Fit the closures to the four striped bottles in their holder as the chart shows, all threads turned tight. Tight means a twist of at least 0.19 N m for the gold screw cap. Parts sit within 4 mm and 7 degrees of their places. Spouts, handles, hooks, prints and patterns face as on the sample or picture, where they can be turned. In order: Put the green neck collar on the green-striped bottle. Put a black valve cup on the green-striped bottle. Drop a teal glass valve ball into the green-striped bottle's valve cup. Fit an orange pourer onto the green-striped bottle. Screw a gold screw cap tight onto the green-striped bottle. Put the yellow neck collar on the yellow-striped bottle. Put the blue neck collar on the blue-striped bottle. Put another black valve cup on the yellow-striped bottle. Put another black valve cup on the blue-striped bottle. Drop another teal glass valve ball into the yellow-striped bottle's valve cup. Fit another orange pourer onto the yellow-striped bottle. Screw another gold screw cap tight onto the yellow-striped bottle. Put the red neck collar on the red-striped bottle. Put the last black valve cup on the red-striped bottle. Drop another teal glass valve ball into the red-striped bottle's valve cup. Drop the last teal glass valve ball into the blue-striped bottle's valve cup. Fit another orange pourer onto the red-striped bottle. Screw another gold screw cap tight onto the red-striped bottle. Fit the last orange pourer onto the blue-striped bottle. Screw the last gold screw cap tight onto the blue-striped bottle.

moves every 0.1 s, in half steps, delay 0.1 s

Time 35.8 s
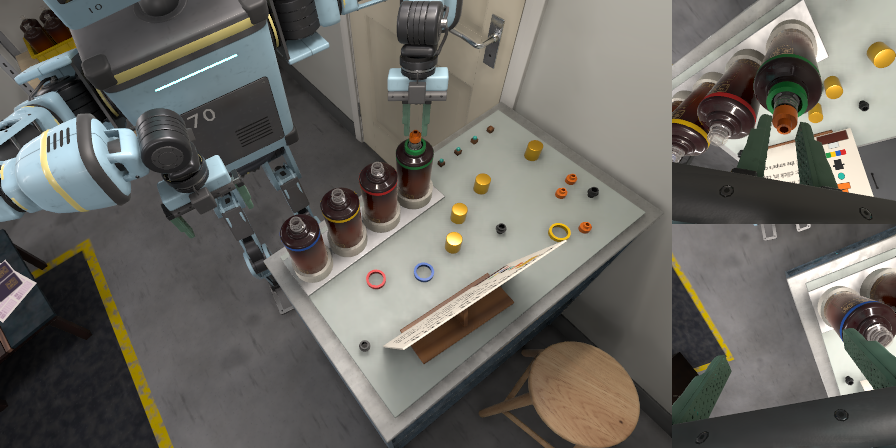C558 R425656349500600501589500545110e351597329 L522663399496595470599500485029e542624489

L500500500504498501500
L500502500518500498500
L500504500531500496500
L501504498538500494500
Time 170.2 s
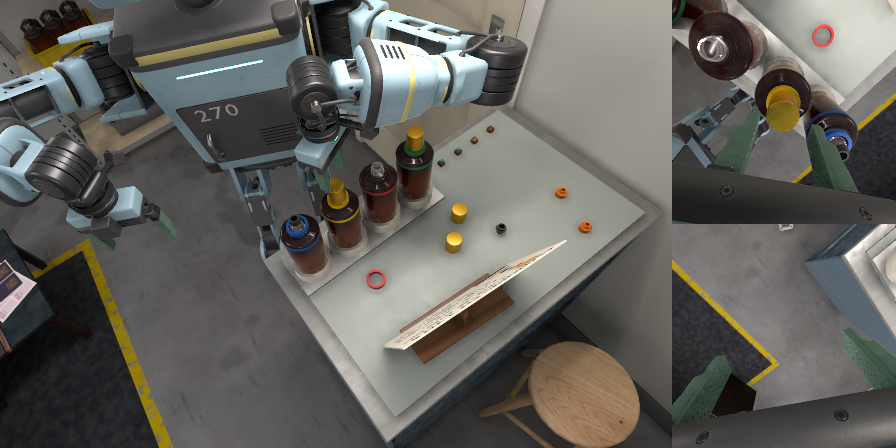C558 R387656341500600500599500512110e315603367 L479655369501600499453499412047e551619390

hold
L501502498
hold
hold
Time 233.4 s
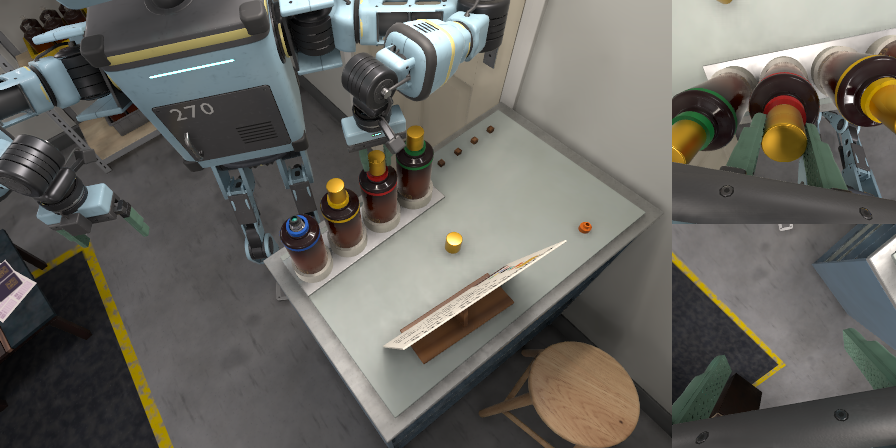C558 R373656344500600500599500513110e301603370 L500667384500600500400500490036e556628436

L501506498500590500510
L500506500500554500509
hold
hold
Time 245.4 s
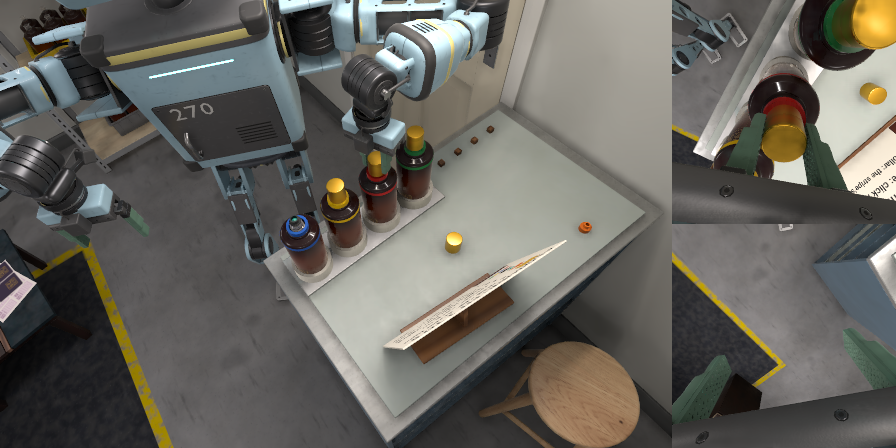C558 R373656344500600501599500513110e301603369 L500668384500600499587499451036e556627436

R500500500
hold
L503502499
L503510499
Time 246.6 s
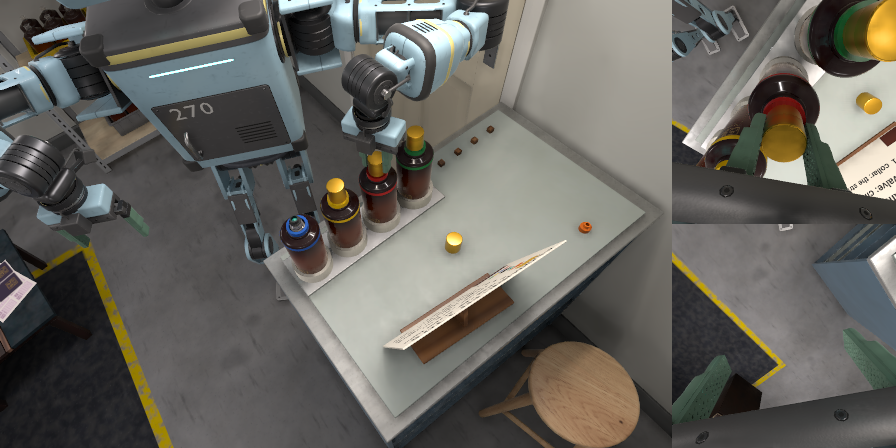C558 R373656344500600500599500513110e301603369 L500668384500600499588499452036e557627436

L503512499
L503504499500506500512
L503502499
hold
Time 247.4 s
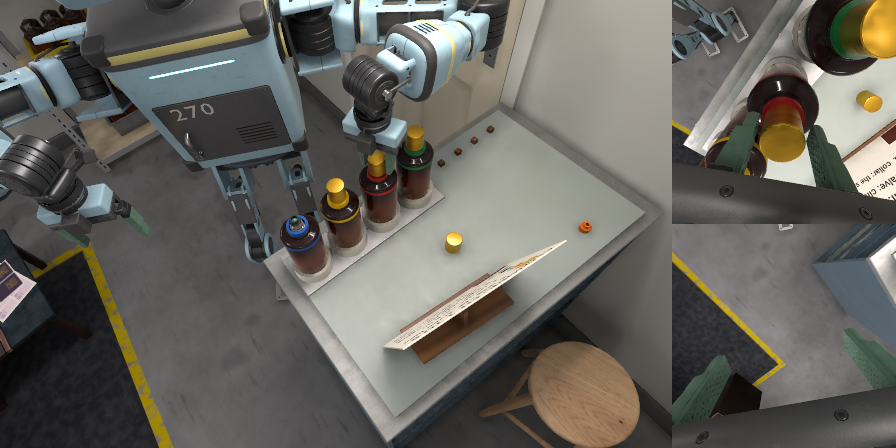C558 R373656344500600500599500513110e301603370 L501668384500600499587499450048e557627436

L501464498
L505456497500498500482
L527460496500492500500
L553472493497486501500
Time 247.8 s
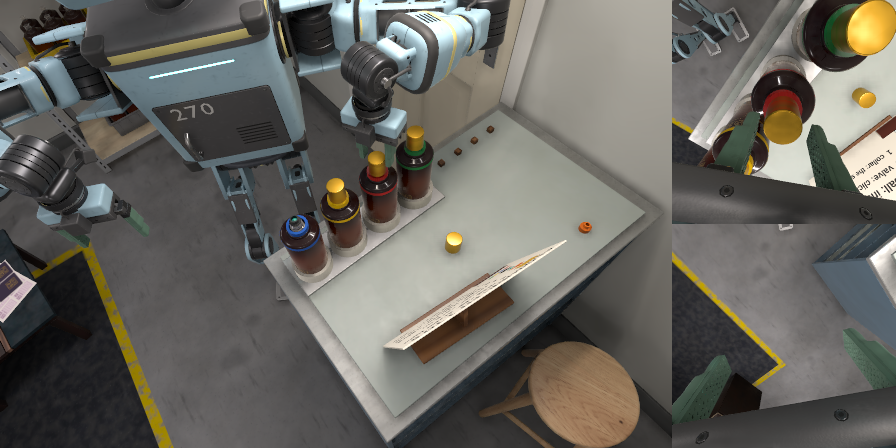C558 R373656344500600500599500513110e301603370 L501661384500600499587499450045e556626435

L580498489495478503500
L596520486492472504500
L602534486493470502500
L602538484493468502500
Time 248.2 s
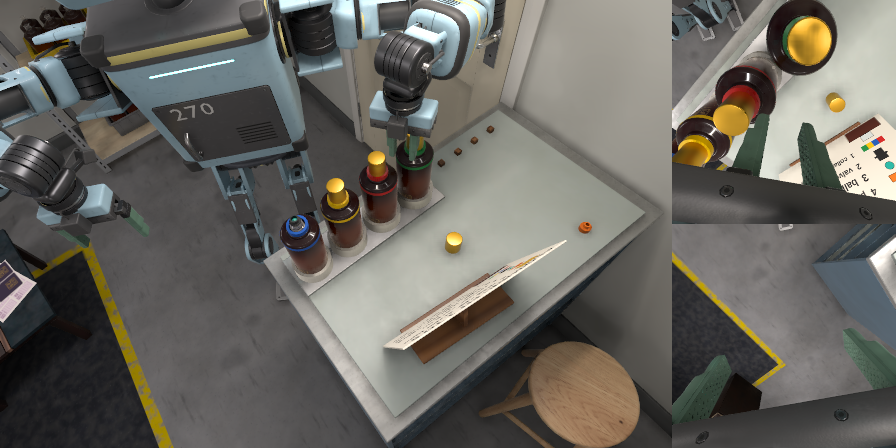C558 R373656344500600500599500513110e301603370 L516659381499600495593500464030e558625447

L601542483493468502500
L598542484492470499500
L600544485492470499500
L600544485492470499500
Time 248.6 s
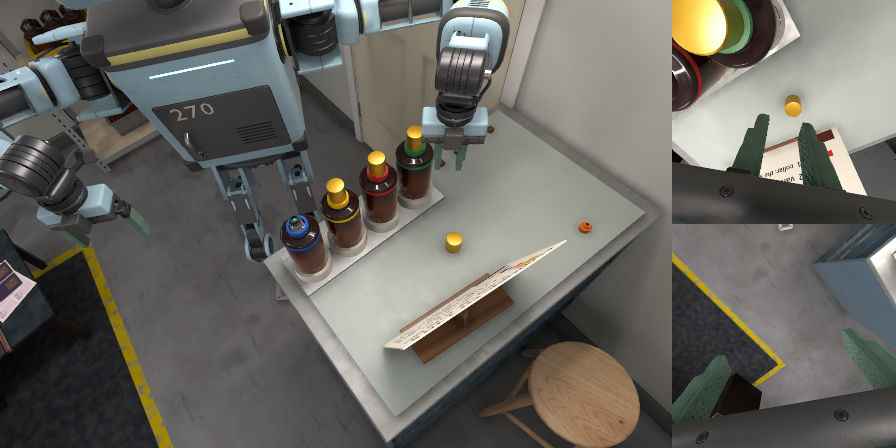C558 R373656344500600500599500513110e301603370 L538668378499599490599500487030e557624458

L601544483492470499500
L599544483492470499500
L599544483492468497500
L601546483492468497500
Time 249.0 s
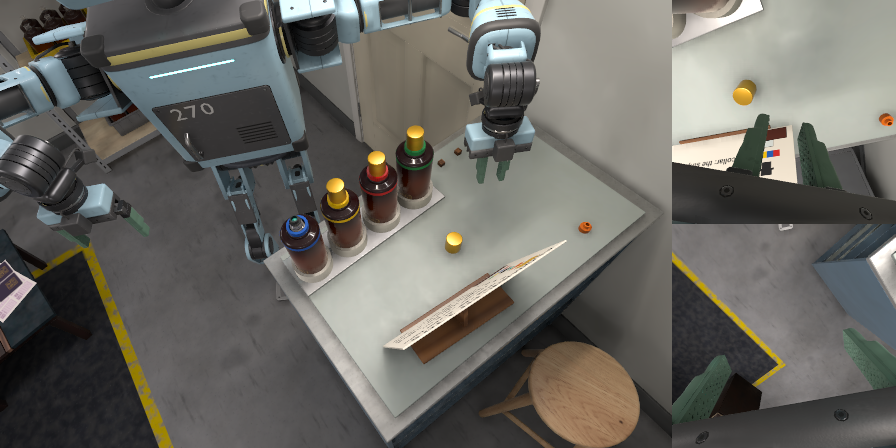C558 R373656344500600500599500513110e301603370 L560677374501599484600501509030e557624460

L598546484492470497500
L598548484492470497500
L598548484492470497500
L597550482493468496500
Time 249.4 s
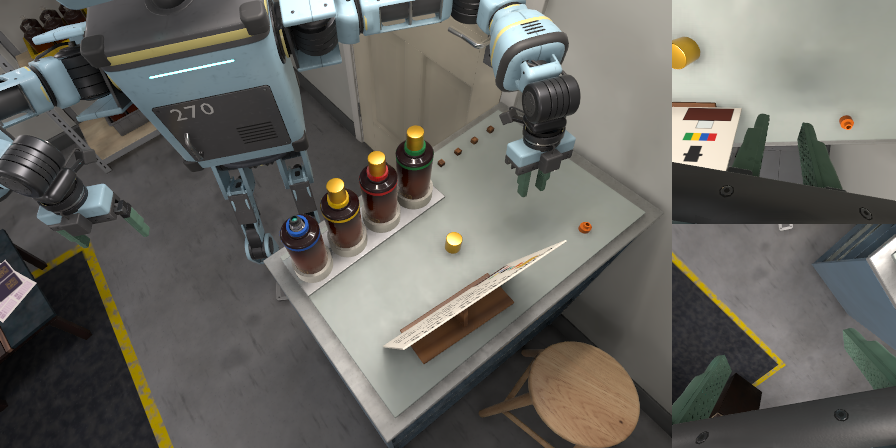C558 R373656344500600500599500513110e301603370 L582687371506598480595500532030e557626456

L594552483493468496500
L594556483491470495500
L589558486493470496500e496522437
L579560484493472496500
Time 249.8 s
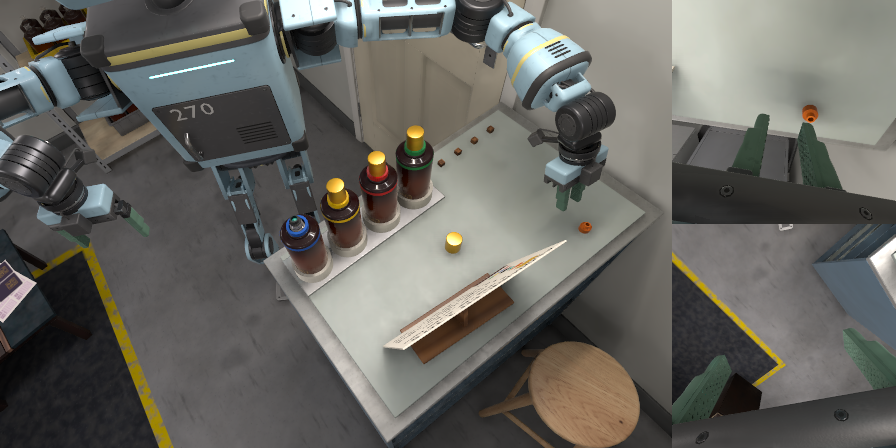C558 R373656344500600500599500513110e301603370 L600696368512597478586501551030e557631447

L558550486495482496500
L532548494
L513528494
hold
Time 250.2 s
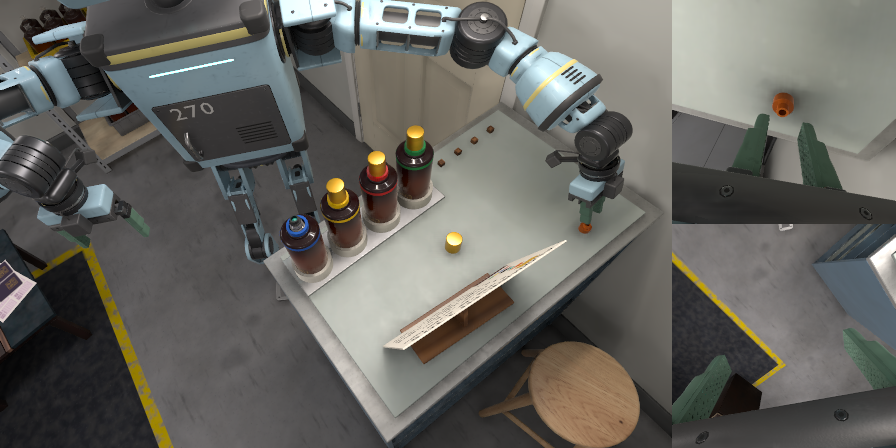C558 R373656344500600500599500513110e301603370 L616710366518596477577501564030e556636434

hold
hold
hold
hold
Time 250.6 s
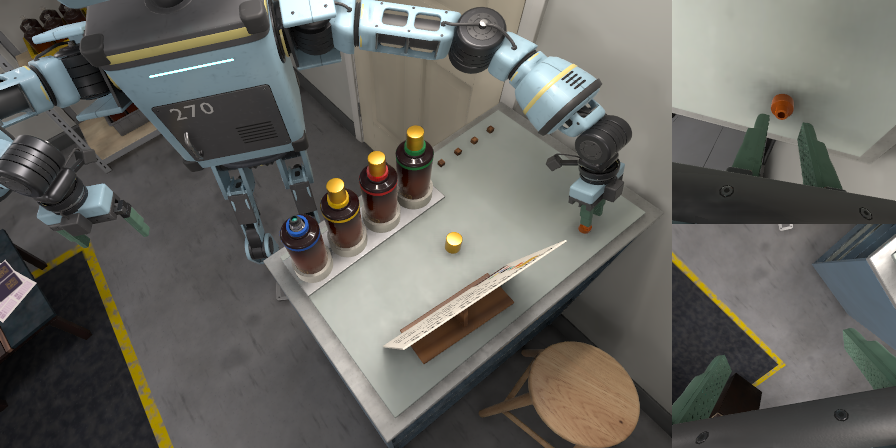C558 R373656344500600500599500513110e301603370 L616711366518596477577501564030e555637433

L499506496
L498512493
L498520493
L501524498
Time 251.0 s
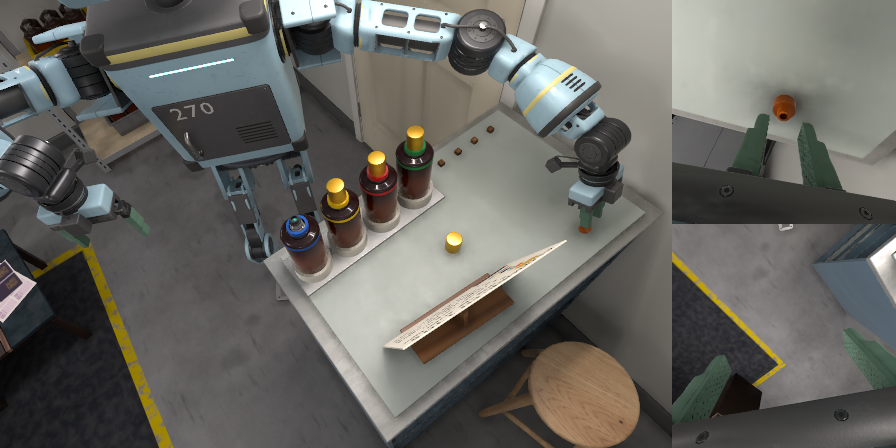C558 R373656344500600500599500513110e301603370 L616712365518596477577501564030e555638432

L500520500
L500512500
L500506500
hold
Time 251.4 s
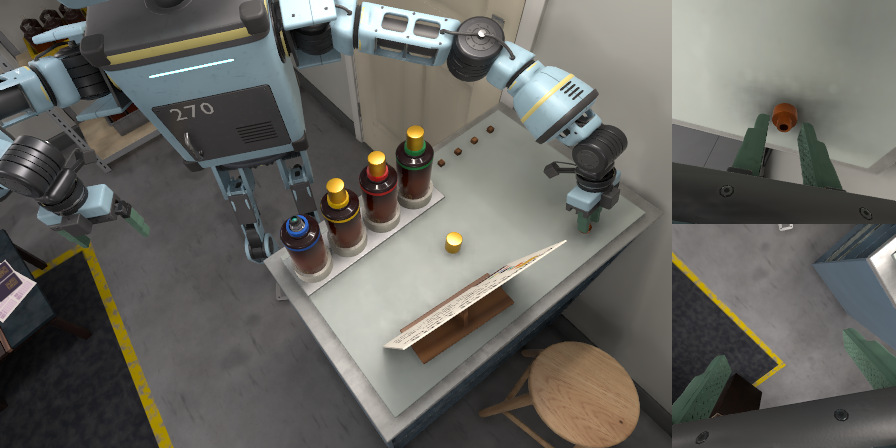C558 R373656344500600500599500513110e301603370 L616716365518596477577501564030e554640430

hold
L500500500500500500471
hold
hold
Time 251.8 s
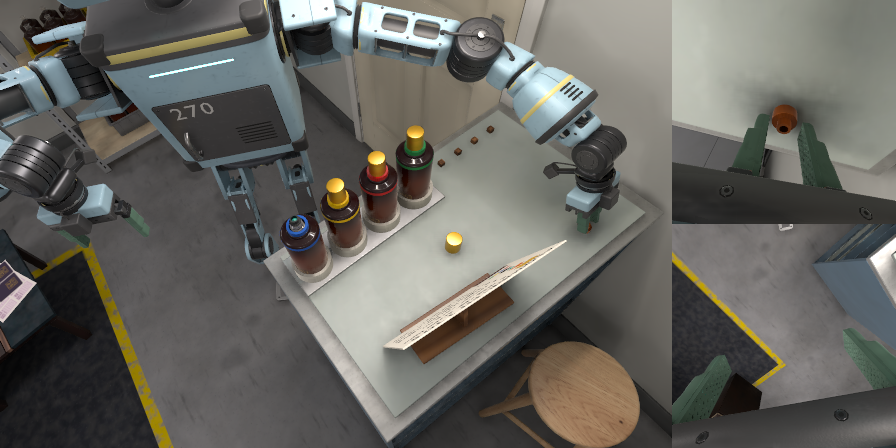C558 R373656344500600500599500513110e301603370 L616716365518596477577501564029e554640430

hold
L500502500
hold
hold
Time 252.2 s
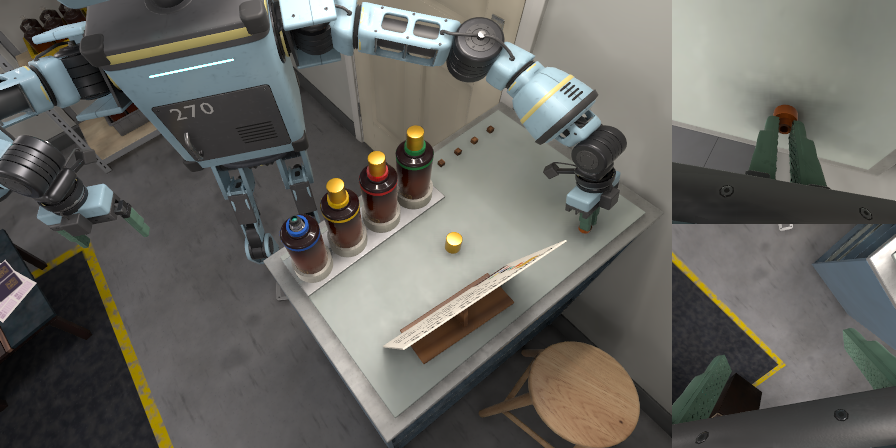C558 R373656344500600500599500513110e301603370 L616716365518596477577501564012e554640430

L488484498
L473466497
L453454497
L432450496
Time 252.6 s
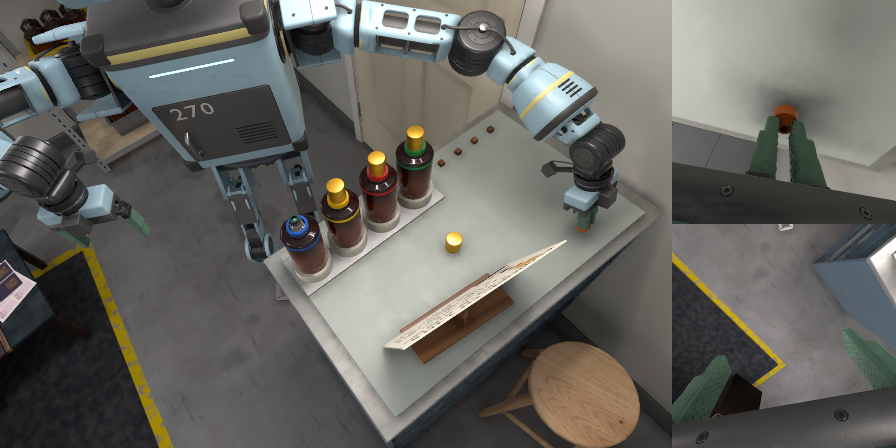C558 R373656344500600501599500513110e301603370 L613713364518596477577501564012e555637434

L415450495
L408454492
L404458491
L401460492
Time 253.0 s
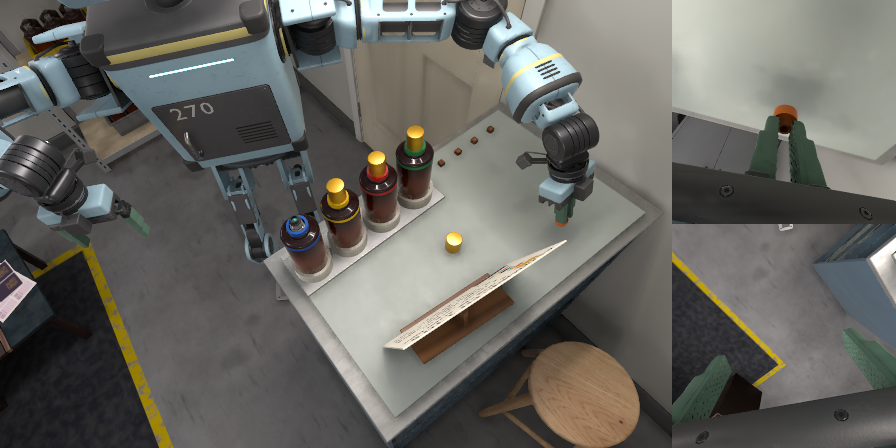C558 R373656344500600500599500513110e301603370 L596702363519595476577501564012e557631446

L399460492
L401462492
L401464492
L399464492
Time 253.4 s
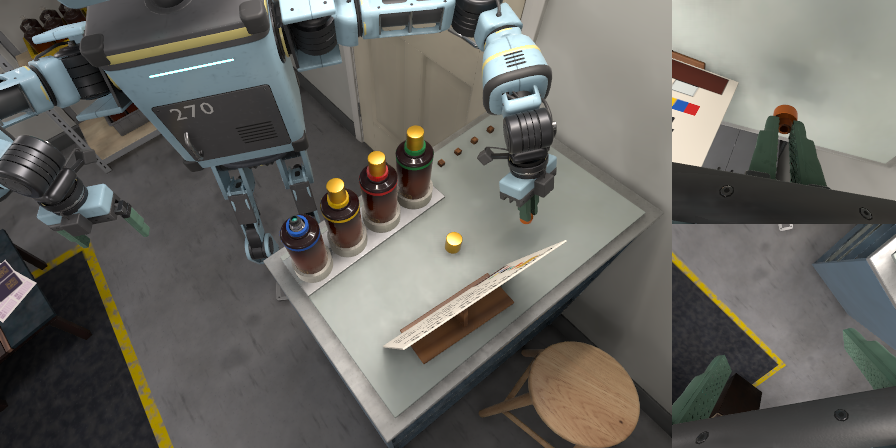C558 R373656344500600500599500513110e301603370 L575694362519595477577501564012e558628451

L399464492
L399466492
L398466491
L401468492
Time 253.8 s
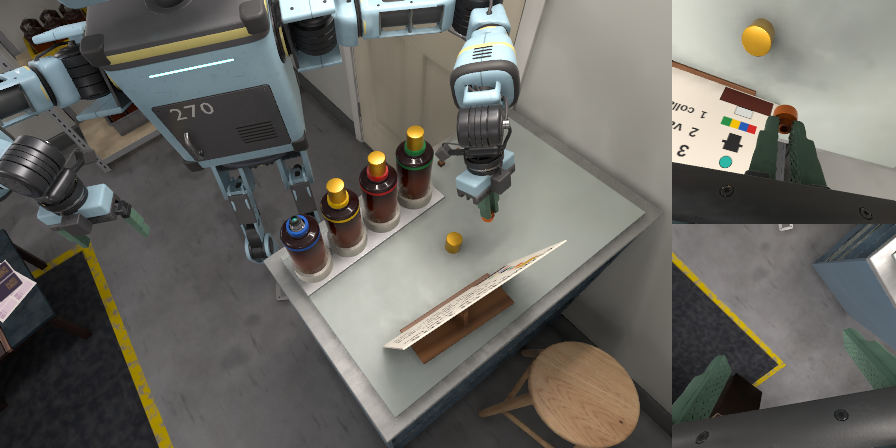C558 R373656344500600500599500513110e301603370 L553686360519595477577501564012e558628449

L401466492e499500460
L399466492e496498448
L399466492
L399466493
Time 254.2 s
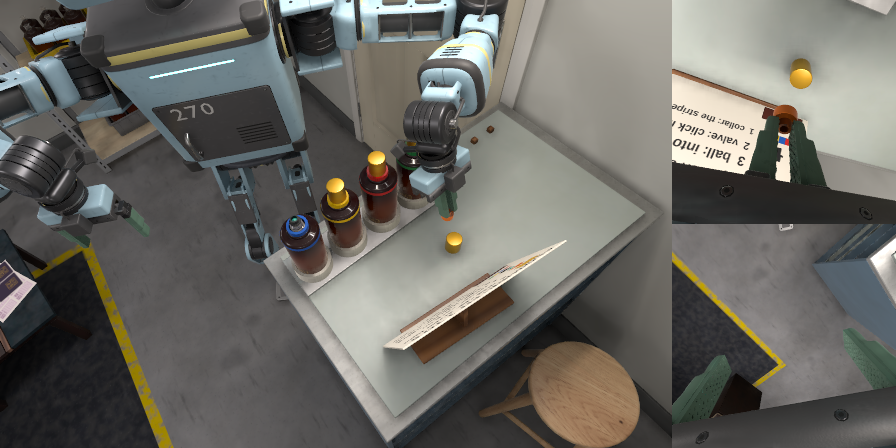C558 R373656344500600501599500513110e301603369 L532678359519595476577501564012e557628441

L399466492
L401468492
L399466492
L399466492e465490410
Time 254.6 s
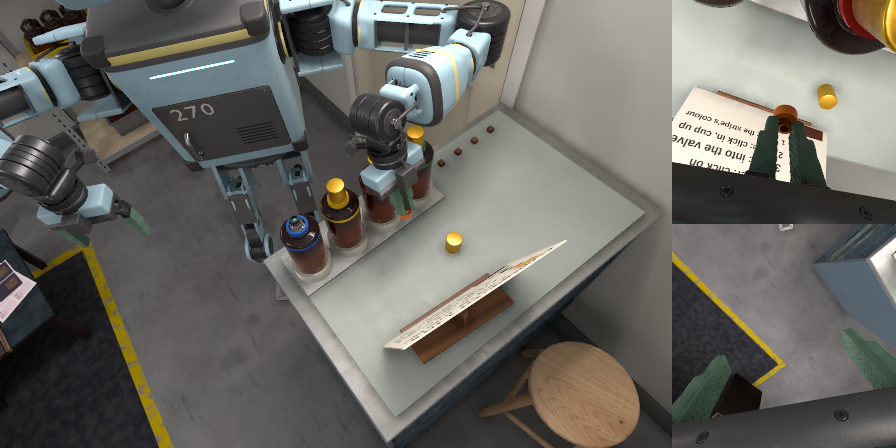C558 R373656344500600500599500513110e301603369 L510671357519595477577501564012e554628425

L399466492e457482409
L399466492e450478409
L397470493e441464411
L399474492e438442422
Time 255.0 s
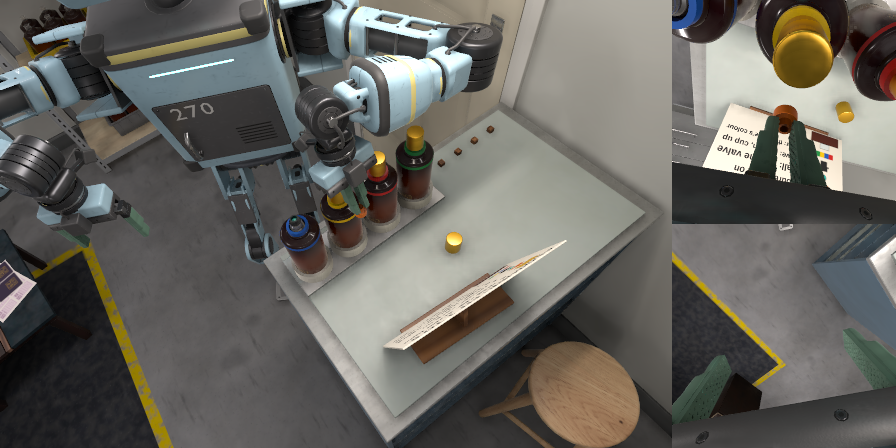C558 R373656344500600500599500513110e301603370 L488663356519595477577501564012e545625405

L399474492e432426431
L403480493e429444436
L420488494e438470447
L439488494
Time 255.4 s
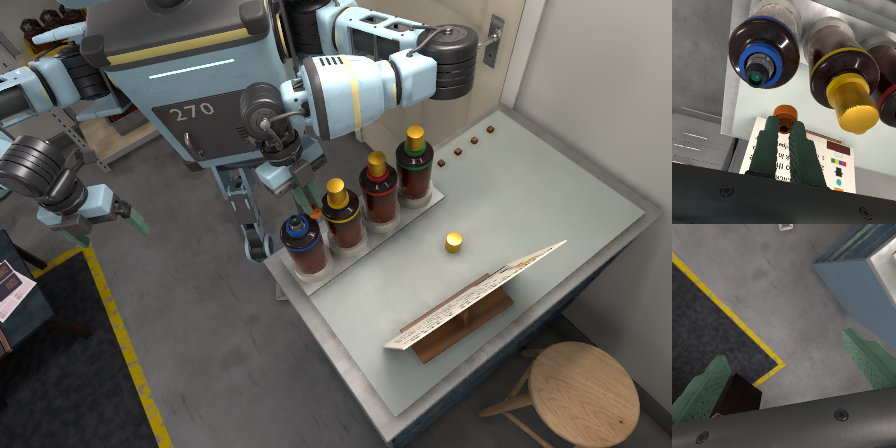C558 R373656344500600501599500513110e301603369 L466658355519595477577500564012e530613389

L467494497
hold
hold
hold
